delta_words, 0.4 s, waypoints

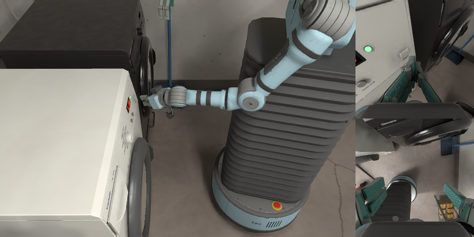R -40 544 1174, 0 100 0, 23 0 97, 120. L -129 765 856, -59 57 57, 70 0 72, 0. Camera 785, 0 71 70, 100 0 0

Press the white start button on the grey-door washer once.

R right 1 tipaway 0 L right 13 up 2 away 1 tipaway 0
